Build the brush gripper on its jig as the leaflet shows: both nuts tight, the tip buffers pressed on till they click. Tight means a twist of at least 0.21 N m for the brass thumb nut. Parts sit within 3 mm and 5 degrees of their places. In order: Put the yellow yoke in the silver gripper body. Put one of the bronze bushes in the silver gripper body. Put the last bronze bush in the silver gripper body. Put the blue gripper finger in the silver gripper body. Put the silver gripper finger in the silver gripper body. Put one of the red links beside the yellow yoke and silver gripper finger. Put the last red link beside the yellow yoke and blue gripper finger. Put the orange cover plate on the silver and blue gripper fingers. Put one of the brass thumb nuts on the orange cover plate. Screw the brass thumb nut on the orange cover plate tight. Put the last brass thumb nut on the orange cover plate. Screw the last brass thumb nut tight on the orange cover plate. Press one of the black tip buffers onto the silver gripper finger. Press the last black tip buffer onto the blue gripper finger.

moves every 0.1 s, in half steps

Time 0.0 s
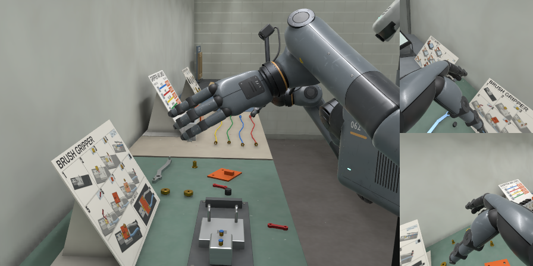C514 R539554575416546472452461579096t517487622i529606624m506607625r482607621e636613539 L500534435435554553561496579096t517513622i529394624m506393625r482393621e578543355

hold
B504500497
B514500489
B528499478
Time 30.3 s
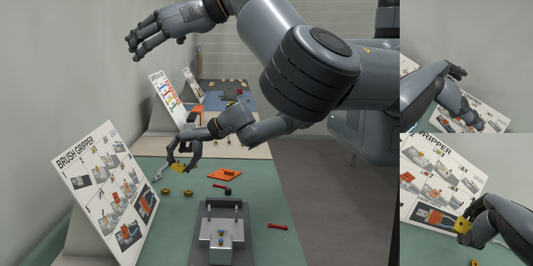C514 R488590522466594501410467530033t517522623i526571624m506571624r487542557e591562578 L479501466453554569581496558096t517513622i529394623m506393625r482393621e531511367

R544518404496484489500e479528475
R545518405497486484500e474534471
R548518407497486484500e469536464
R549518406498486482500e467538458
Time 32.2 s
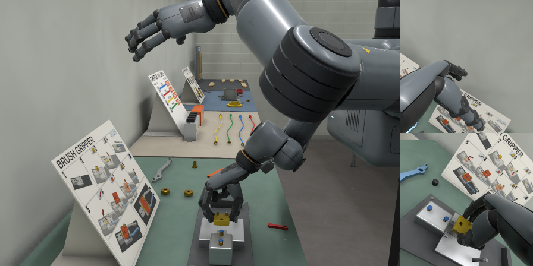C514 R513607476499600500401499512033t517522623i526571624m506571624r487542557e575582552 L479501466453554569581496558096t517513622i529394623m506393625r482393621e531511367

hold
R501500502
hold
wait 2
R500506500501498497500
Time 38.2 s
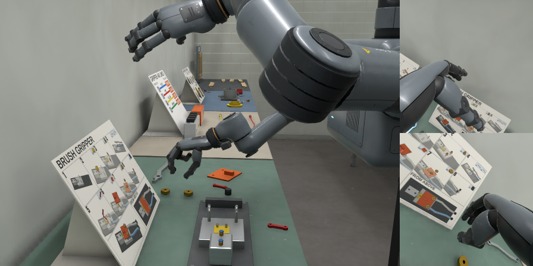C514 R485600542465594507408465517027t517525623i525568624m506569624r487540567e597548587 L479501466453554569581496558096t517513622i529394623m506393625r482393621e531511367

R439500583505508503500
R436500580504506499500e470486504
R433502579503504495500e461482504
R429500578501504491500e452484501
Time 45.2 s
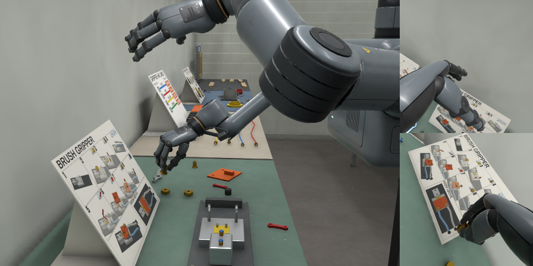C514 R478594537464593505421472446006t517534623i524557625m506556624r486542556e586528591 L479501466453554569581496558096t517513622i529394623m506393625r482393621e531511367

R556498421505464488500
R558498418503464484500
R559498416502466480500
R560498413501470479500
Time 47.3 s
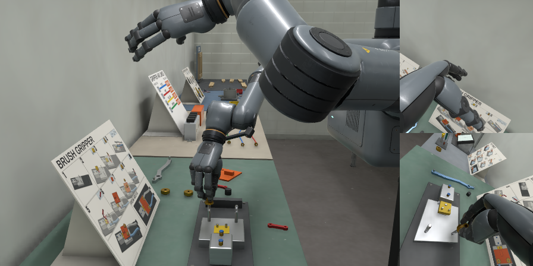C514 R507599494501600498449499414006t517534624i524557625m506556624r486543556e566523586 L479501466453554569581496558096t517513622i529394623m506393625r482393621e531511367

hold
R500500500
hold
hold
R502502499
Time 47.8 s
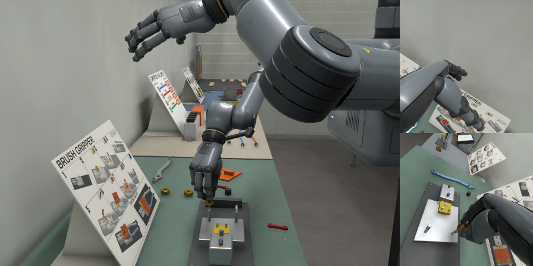C514 R507600494501600498449499414006t517534624i524557625m506556624r486543556e566524586 L479501466453554569581496558096t517513622i529394623m506393625r482393621e531511367

R503502497499500503500
R501502497
R500502500
R500504500
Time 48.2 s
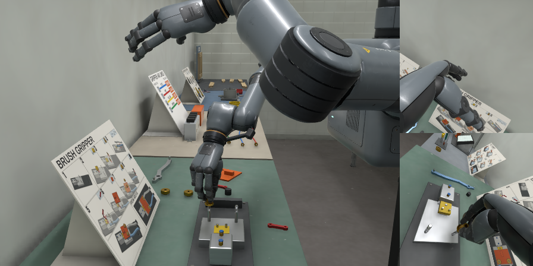C514 R507600494500600497449498414006t517534624i524557625m506556624r486543556e566524586 L479501466453554569581496558096t517513622i529394623m506393625r482393621e531511367

R500504500
R500504500
R502504499
R502506499
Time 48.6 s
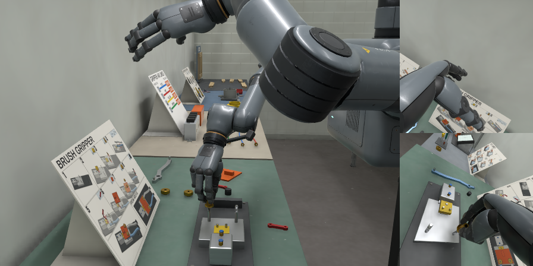C514 R507601494500600497449498414006t517534624i524557625m506556624r486543556e566525586 L479501466453554569581496558096t517513622i529394623m506393625r482393621e531511367

R500510500
R500514500
R500518500
R500522500
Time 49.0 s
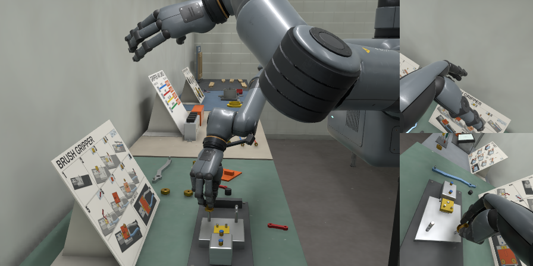C514 R507605494500600497449498414006t517534624i524557625m506556624r486543556e566527586 L479501466453554569581496558096t517513622i529394623m506393625r482393621e531511367

R502524499
R502524499
R502522499
R502520499
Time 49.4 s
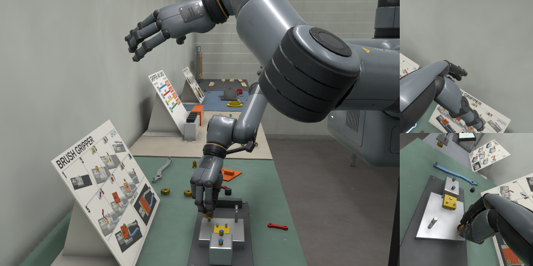C514 R507610494500600497449498414006t517534624i524557625m506556625r486543556e565530585 L479501466453554569581496558096t517513622i529394623m506393625r482393621e531511367

R501516497
R502514499
R502510499
hold
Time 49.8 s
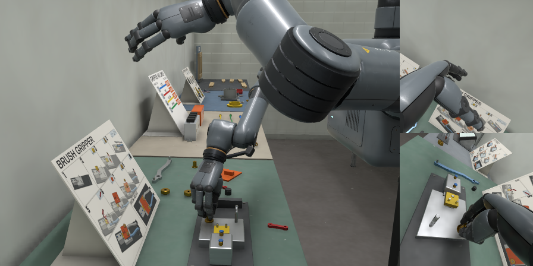C514 R507612494500600497449498414006t517534624i524557624m506556625r486543556e565532585 L479501466453554569581496558096t517513622i529394623m506393625r482393621e531511367

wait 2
Rt501507498i500497499m500497499
Rt500501500i500499500m500499500
Rt500499500i500501500m500501500
Rt500498500i500502500m500502500
Rt500498500i500502500m500502500
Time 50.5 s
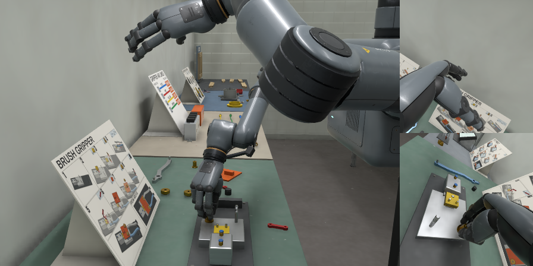C514 R507612494500600497449498414010t517532624i525558625m506558625r486543556e565532585 L479501466453554569581496558096t517513622i529394623m506393625r482393621e531511367

R500500500t500498500i500503500m500503500
Rt500495500i501506500m500508499r500498504
Rt500497500m500508499r500497506
Rm500504500r500498507
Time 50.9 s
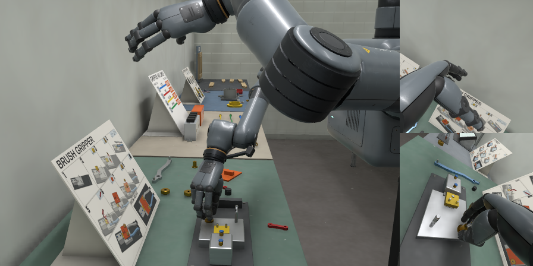C514 R507612494500600497449498414021t517528624i525564625m506566624r487541561e565532585 L479501466453554569581496558096t517513622i529394623m506393625r482393621e531511367

Rr500499506
hold
hold
R500482500r500500501
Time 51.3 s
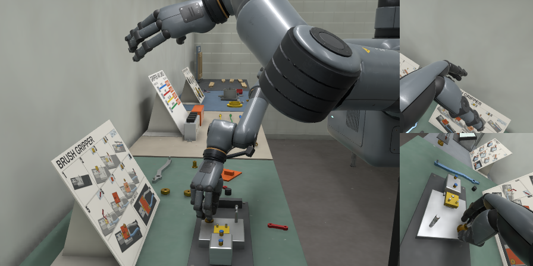C514 R507612494500600497449498414021t517528624i525565625m506565625r487540566e565532585 L479501466453554569581496558096t517513622i529394623m506393625r482393621e531511367

R499462503t500498500i500503500m500502500r500500501
R491446511501498502500t500497500i500504500m500503500
R481442525499498504500
R462464552499496509500
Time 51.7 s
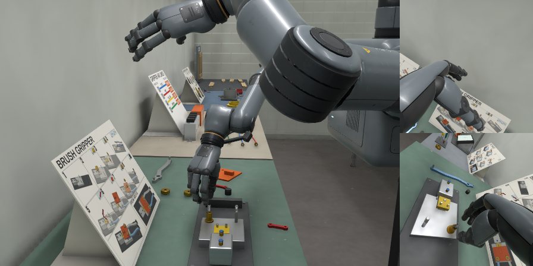C514 R504601498497600497451496413027t516525624i525568625m506568625r487540567e567524586 L479501466453554569581496558096t517513622i529394623m506393625r482393621e531511367

R447492576499496511500
R442516588499498511500
R445528589497498511500
R453540589499502511500
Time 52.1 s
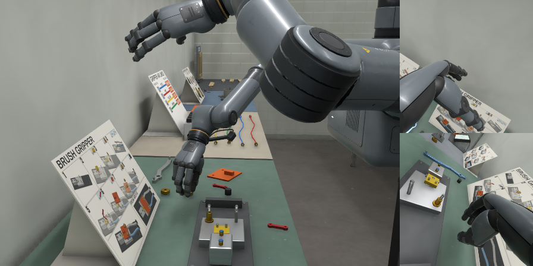C514 R492604517488599496453491412027t516525624i525569625m506568625r487540567e570518588 L479501466453554569581496558096t517513622i529394623m506393625r482393621e531511367

R459546589501506510500
R466546591501512508500
R468542595500516506500
R469534598501520504500e505502503
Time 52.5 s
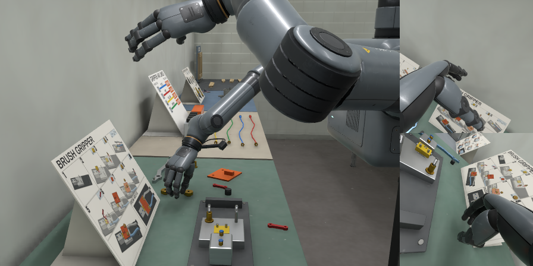C514 R484614537483598497445488418027t516525624i525569625m506568625r487540567e571520588 L479501466453554569581496558096t517513622i529394623m506393625r482393621e531511367

R470522600503524501500
R471512604503526501500
R476506607503528501500
R480502607501530502500
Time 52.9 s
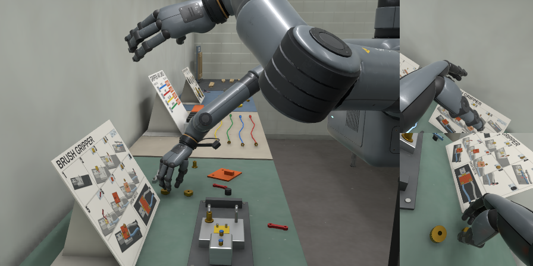C514 R479616557482598501432488428027t516525624i525569625m506568625r487540567e573521589 L479501466453554569581496558096t517513622i529394623m506393625r482393621e531511367

R482498607499532503500
R487498607496532501500
R492498610494532502500
R498498610490532503500e511508503
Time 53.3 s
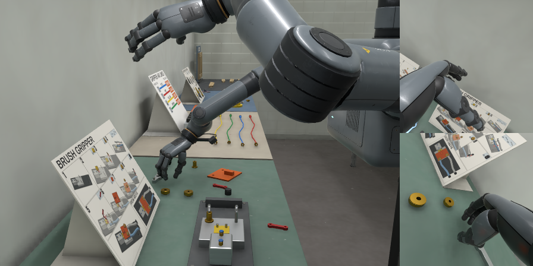C514 R476616583481598503415485449027t516525624i525569625m506568625r487540567e577522590 L479501466453554569581496558096t517513622i529394623m506393625r482393621e531511367

R504496610488532502500e513506502
R510492608489532499500
R520492607489532497500
R528488605488532495500
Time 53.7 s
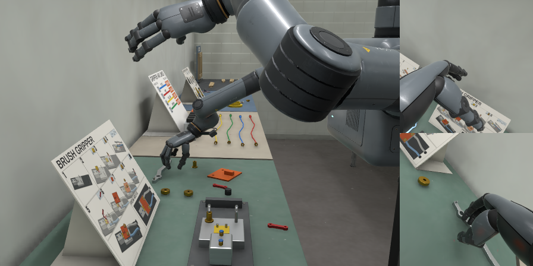C514 R479614607481598498406482472027t516525624i525569625m506568625r487540567e579524590 L479501466453554569581496558096t517513622i529394623m506393625r482393621e531511367

R537484601491530490500
R549476591495530485500
R559472580498528482500
R564474561502524480500
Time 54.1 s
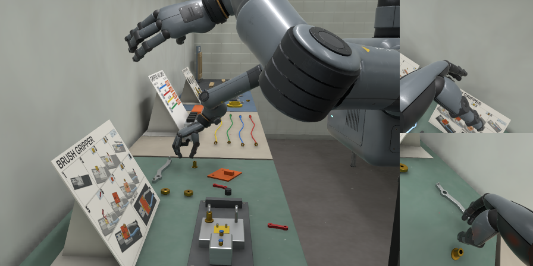C514 R491609625491600497401491494027t516525624i525569625m506568625r487540567e582520591 L479501466453554569581496558096t517513622i529394623m506393625r482393621e531511367

R560482543505518482500
R539500523504510486500
R520516508504504492500
R505516503
